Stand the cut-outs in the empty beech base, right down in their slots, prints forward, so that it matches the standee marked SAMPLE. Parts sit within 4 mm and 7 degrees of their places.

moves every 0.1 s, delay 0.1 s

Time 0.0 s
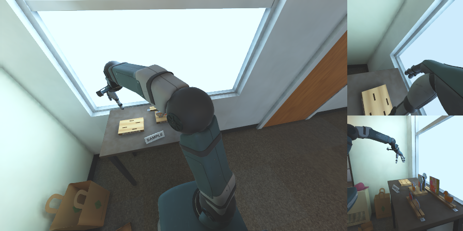C545 R423596375500600500428500569096t515488623i524605624m506606625e509538296

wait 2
Ri501500500
Ri502500500m501500500
Rm502500500
Rm502500500
hold
Ri501500500
hold
Rt500501500i500499500m500499500
R509501503500501500500t500511501i500485501m500488500
R522502507500504500500t500512501i500485501
R536502511500506500500t500515501i500487500m500488500
R547502514500508500500t500513500i500489500m500488500
R552503515500510500500t500512500i500488500m500488500
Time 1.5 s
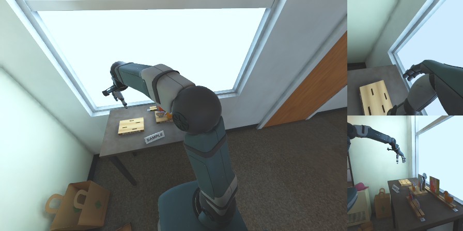C545 R433597378500600501432500574074t515502625i524589625m506593625e516535293

R555504516500511500500t500512500i500488500m500488500
R556504517500511500500t500511500i500488500m500488500
R556504518500511499500t500510500i500495500m500488500
R556504518500511499500t500508500i500495500m500495500
R556504518500511499500t500502500m500495500
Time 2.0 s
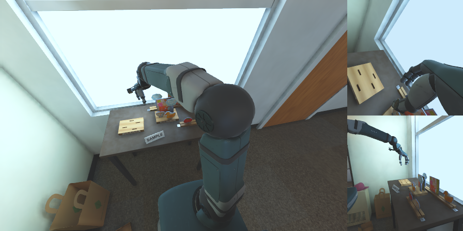C545 R461599386500600500448500585039t515519624i524573625m506574625e526532289

R557504517500512499500t500499500i500499500m500499500
R557504517500512500500t500505499i500496499m500495499
R557504517500512500500t500501500i500499500m500499500
R557504518500512499500t500507499i500497500m500497499
R557504518500512499500t500499500i500501500m500501500
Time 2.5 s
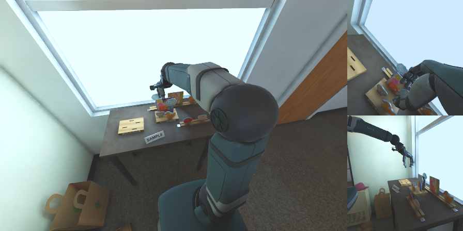C545 R489602395500600500468500595032t515523624i524570625m506570625e531531287

R557504517500512500500t500499500i500501500
R556504516500512500500
R554504516500511499500
R545503514500509499500
R534502510500507500500
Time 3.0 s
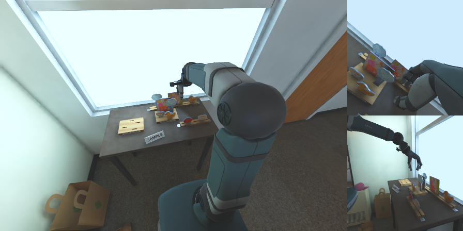C545 R516604403500600500488500599032t515523624i524570625m506571625e535531290

R522501506500504500500
R511501503
hold
hold
R502501499500501500500
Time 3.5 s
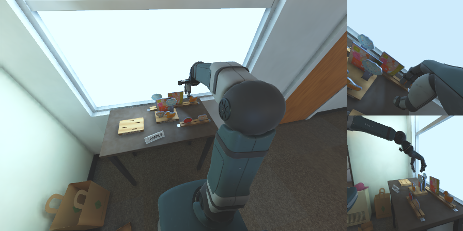C545 R524604405500600500493500600032t515523624i524570625m506571625e535532291

R509509498500503501500
R517517496501506501500
R524524495501508502500
R527528494500509503500
R530531494500510503500
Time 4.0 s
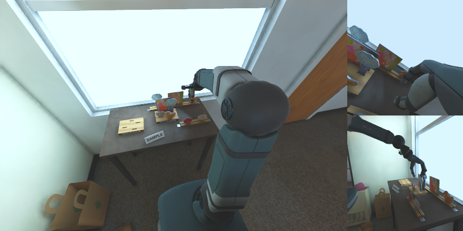C545 R532614403497600500504500600032t515523624i524570625m506571625e537532291

R530531494501510503500
R531530493501510502500
R531530493501510502500
R531530493501510502500
R529528493501510502500
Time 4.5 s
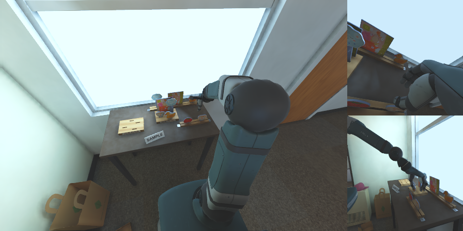C545 R547630400492600503522499597032t515523624i524570625m506571625e540533294

R523523495500508502500
R517517496500506501500
R510508498
R505502499500501500500
R501500500
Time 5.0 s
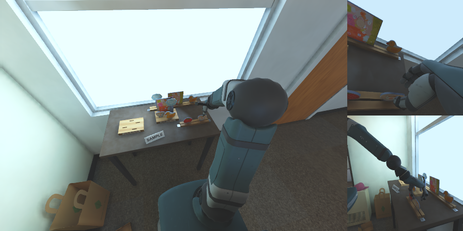C545 R555637398490599504531499595032t515523624i524570625m506571625e542534297

hold
R500502499t500504500i500496500m500496500
R499512499
R498523499t500504500i500496500m500496500
R497527500t500504500i500495500m500496500
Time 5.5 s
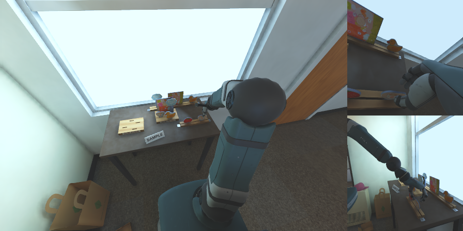C545 R554642398490599504531499595025t515527624i524567625m506567625e542535300

R498522500m500496500
R499513499t500503500i500495500m500496500
Rt500503500i500495500m500496500
R500500500t500503500i500495500m500496500
Rt500504500i500495500m500496500
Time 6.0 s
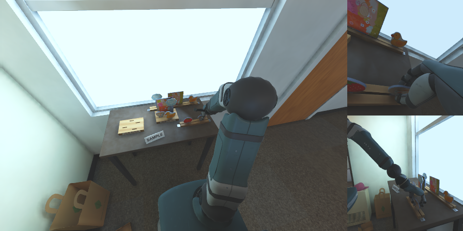C545 R554648398490599504531499595014t516531624i524559625m506561625e543536304

Rt500504500i500495500m500496500
Rt500504500i500495500m500495500
Rt500502500i500495500m500501500
R500500500500500500500i500499499m500499499
Rt500506498i499498499m500497498
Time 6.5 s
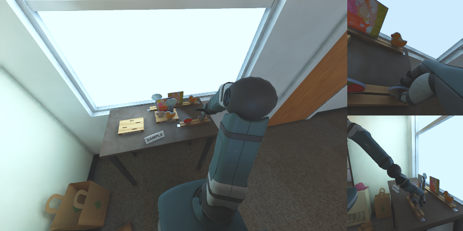C545 R554648398490599504531499595007t515534624i524552625m506559626e543536304

Rt501510497i499498498m500494497
Rt501510497i499497499m500493498
Ri499497499m500492497
hold
R500498500t501508497i500497499
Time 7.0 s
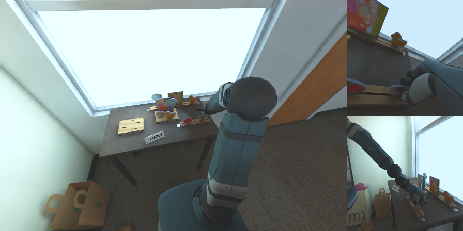C545 R554648398490599504530499595003t515537624i523551624m507558625e543536304

R500490500t501509497m499492497
R500480500
R500471499
R499467499500500500500
R489462498500499501500i499495499m499497499
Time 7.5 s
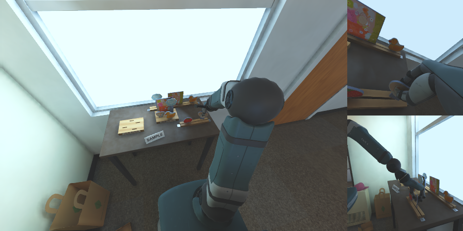C545 R553637398490599504530499595000t516537623i524551624m506554624e542534297

R477461497501498502500t500505499i499497499m500499500
R463470495502497503500
R453483494502495504500
R447494493502495505500t501507498i499496499m500497499
R445500493502495505500t501508497i499495498
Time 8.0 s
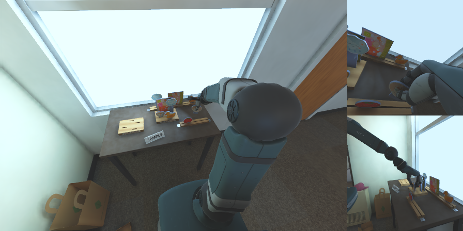C545 R534624395484598507524497597001t516537624i524551625m507555625e537530286

R445503493501494506500t501509497m499496498
R444504493501494506500i498494497
R443504493501494506500t501510497i498494498
R444505492501494506500
R444505493501494506500
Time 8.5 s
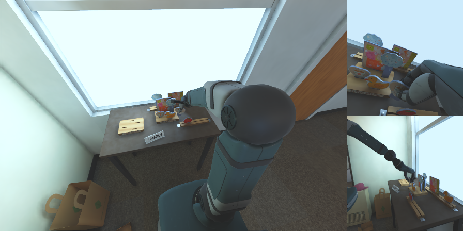C545 R506626392474596507514497599000t516538624i523551625m506554625e534530286

R444504493500494506500
R443504493500494506500
R444505492500495507500
R444505492500495507500
R444504493500495506500
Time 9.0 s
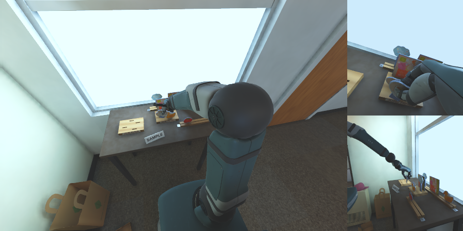C545 R478628388463593504505498600000t516538624i523551625m506554625e528532290

R444504493499495506500
R444505492499495507500
R444505492499496507500
R444504493499496506500
R445504493498496506500
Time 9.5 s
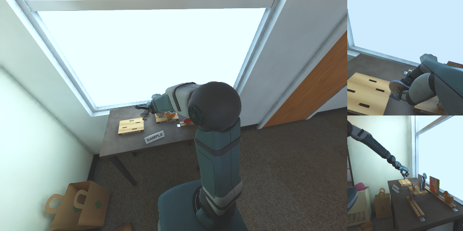C545 R449630384453588498496500600000t516538624i523551625m506554625e519535296

R445505492498497506500
R445505492498497507500t500509497i498493497m500498499
R446506492498497507500
R449510493498498506500
R455514494498498505500
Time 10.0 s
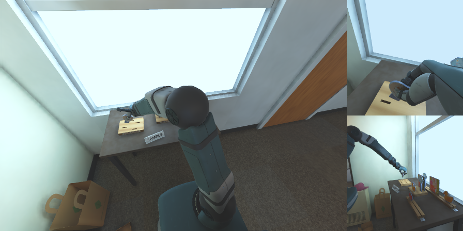C545 R421634381445583492491503600000t515538624i523551625m506555625e506542303

R471517496
R487518498500500502500
R497512499t501507498i499494497
Rt501505499i500495498m500499500
R501500499500500500500
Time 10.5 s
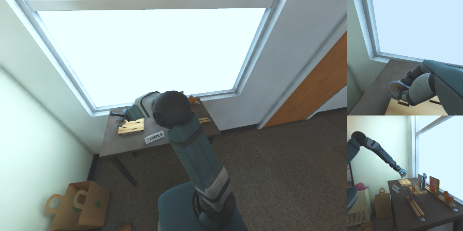C545 R413640379442581491490504599001t515537624i523550625m506555625e500546306

hold
Rt501507498m500498499
hold
R501501501498501500500
R502503503496503499500
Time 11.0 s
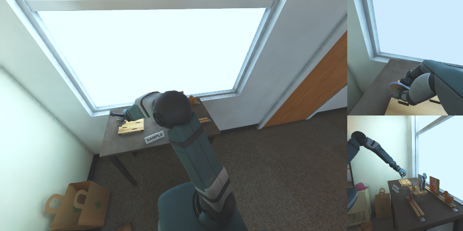C545 R414640379442581490490505599001t515537624i524550625m506555625e500546306

R503504503494504499500
R503504503494504499500
R502504502496503499500
R500506501
R499507500500500500500
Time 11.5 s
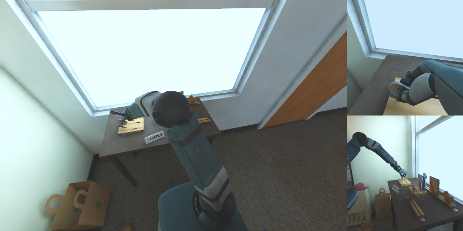C545 R415643380443581487496513599001t515537624i524550625m506555625e499548307

R499507500
R499505500
R497502499
R496502498500500501500t501508498i498494498
R495502498t501509497m500497499
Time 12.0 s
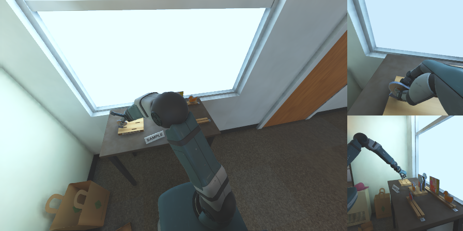C545 R413644380442580487495513599001t516537624i524550625m506555625e498549308

R495502499t501511497i498493497
R495502499499500500500
R495502499499500501500
R495503498
R495503498
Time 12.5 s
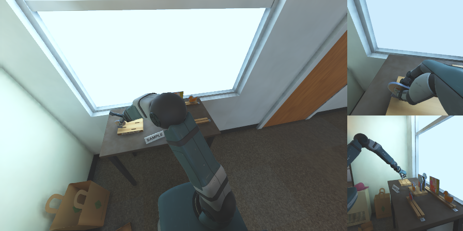C545 R411644380441580487495513599000t516537624i524550625m506555625e497549308

R495503498
R497502499
R502499500
R505497501
R506495501500500499500t502509497
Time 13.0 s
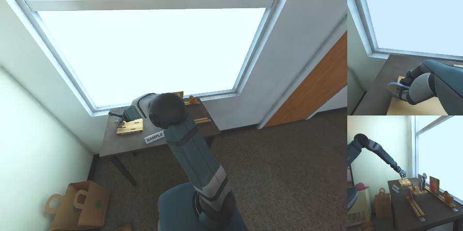C545 R411644380441580486495513599000t515537624i524550625m506555626e497549308

R509492502t502507498i498495498m500498499
R513489503500502500500
R514491503
R512497502500502500500
R508502501
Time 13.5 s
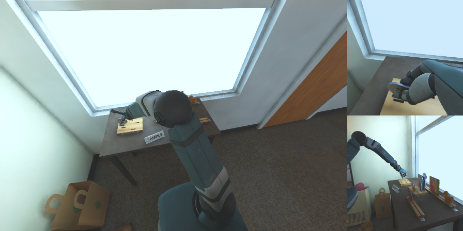C545 R417640381441580488498513599001t515537624i523550625m507555626e501546306

hold
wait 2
R499501500
R498502500499500499500
R497504500498500499500
R498505500
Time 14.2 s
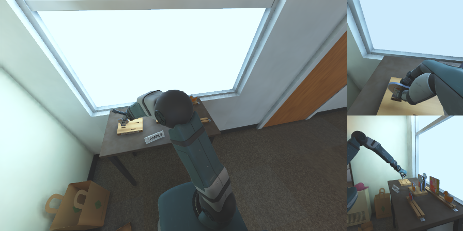C545 R417641381442580487498514599001t515537624i523550625m507555626e501547307

R499506500t503507498
R500506500
R501506500
R500506500
R499506500
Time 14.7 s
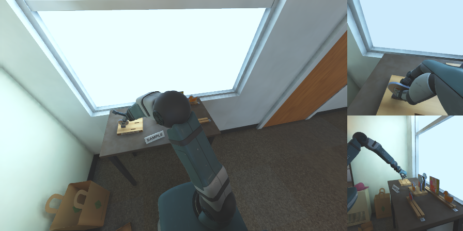C545 R417645381442580487499515599001t516537624i523550625m507555626e500548308

R498505500
R498504500
R497503499
R496502499
R495501499500500501500
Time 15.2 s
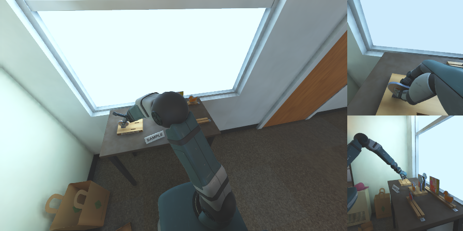C545 R415647381442580487498515599001t516537624i523550625m507555625e498549309

R495501499
R496501499
R497501499
R497501499499500501500
hold
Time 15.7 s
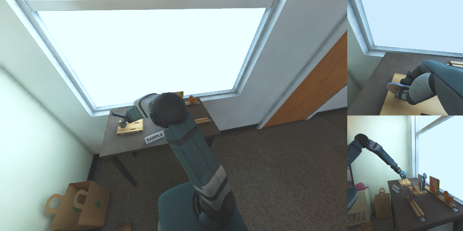C545 R413647380441580486498515599001t516537624i523550625m507555625e497550309

hold
R500500500500500500500
hold
Rt503506498i499495498
Rt501503499i500498499m500499500
Rt500499500i500501500m500501500
Rt500497500i500503500m500503500
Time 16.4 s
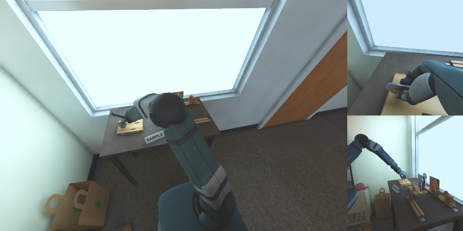C545 R413647380441579486498516599001t516536624i524551625m507555625e497550309

Rt500495500i500505500m500505500
Rt500486500i500517500m500514500
Rt500488500m500513500
Ri500513500
Rt500498500
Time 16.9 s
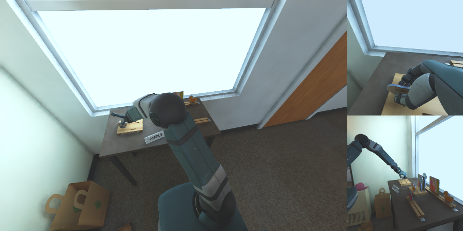C545 R413648380441579486498516599029t516524625i524567625m507569625e497550309

hold
hold
hold
hold
R500489500
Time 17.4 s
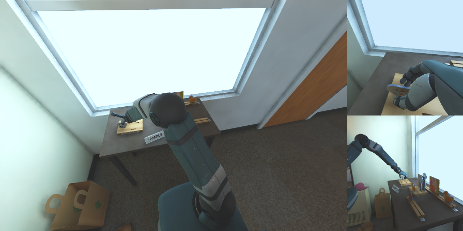C545 R413648380441579486498516599032t516523625i524570625m507571625e497550309

R501475500
R511468501501501499500
R524470502501501498500
R539477503502502497500
R550485504502502496500
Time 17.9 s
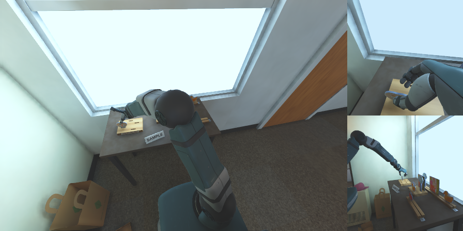C545 R420635381442580488499515599032t516523625i524570625m507571625e506542303

R555490505502503495500
R556491505502504495500
R556491505502504495500
R557490505502504495500
R557491506501505495500
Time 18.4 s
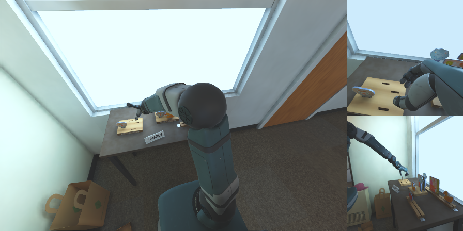C545 R448630383448585494507511599032t516523625i524570625m507571625e520535295

R557491508501505495500
R557490511501505494500
R556490514501506494500
R555490518501506494500
R555490521500506494500
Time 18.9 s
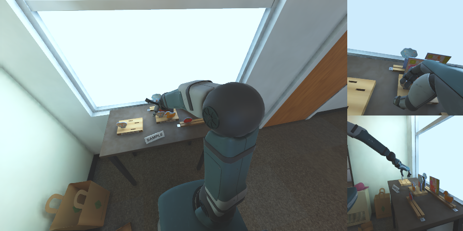C545 R477625388455589501517507598032t516523625i524570625m507571625e529532289

R553490525500506494500
R551490529500506495500
R548490533500505495500
R546490537500504494500
R544490539500503495500
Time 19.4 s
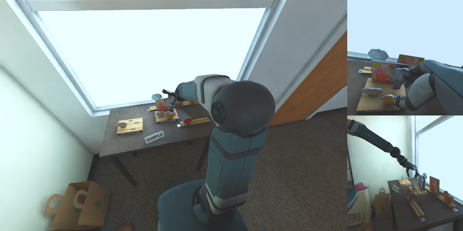C545 R502619403464593505527505596032t516523625i524570625m507571625e532533294

R541491541500503495500
R539491543500502495500
R538491545500502495500
R537491545499501495500
R536491545499501496500
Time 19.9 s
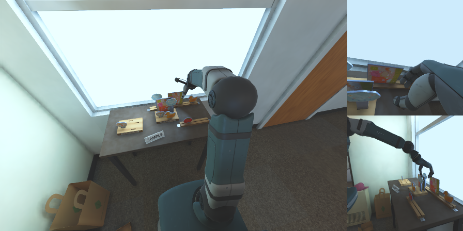C545 R522615425473596505531504595032t516523625i524570625m507571625e536540311

R535494545500500496500
R534499544500500496500
R532510539500500496500
R527523534500500497500
R519534524500500498500
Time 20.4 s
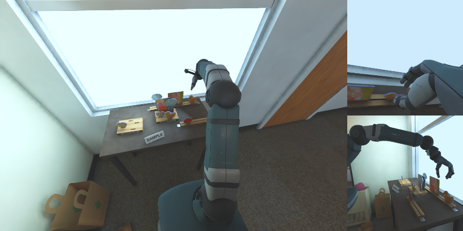C545 R540616447480598503532504595032t516523625i524570625m507571625e541555330

R511541514
R505538505501500499500
R502529501
R501516500
hold
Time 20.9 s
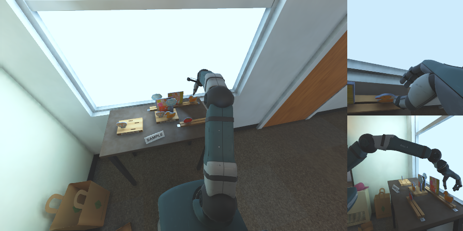C545 R544633452481598503532503595032t516523625i524570625m507571625e542562336

hold
hold
hold
R497509500500499500500t499505500i500498500m500496500
R495518500t499507500i500496500m500495500
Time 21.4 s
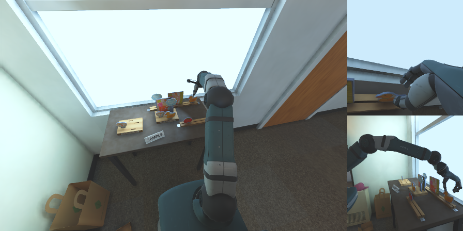C545 R544635452482598503531503595031t515524625i524570625m507570625e542562336

R495525500m500495500
R497524499t500506500i500496500m500495500
R498521499500499500500t500505500i500496500m500495500
R499516499t500505500i500496500m500495500
R499509500t500505500i500496500m500495500
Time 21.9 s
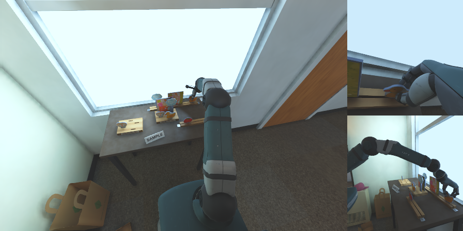C545 R542646452482598502530503595014t515533625i524564625m507562625e541565339

Rt500505500i500496500m500495500
R500500500t500505500i500496501m500495500
Rt500501499i500496500m500500499
Ri500495500
Ri500494499
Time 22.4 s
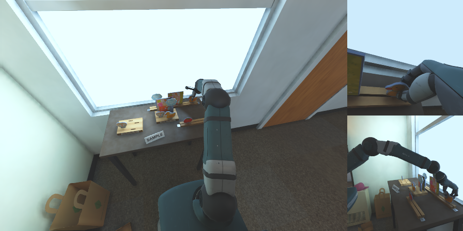C545 R542647452482598502530503595008t515536625i524557625m507560625e541565339

Ri500495500
Ri500495500
Rt501503499i499500499m499498499
Rt501508497i499498498m499496498
Rt502513496i499497498m499493498
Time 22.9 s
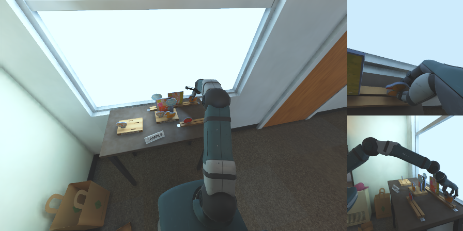C545 R542647452482598502530503595004t515537624i523552624m506560625e541565339

R500498500m500493497
R500489500i499497499
R500479500i499496499m500492497
R501470500m499492497
R500466499i499494497m499495498
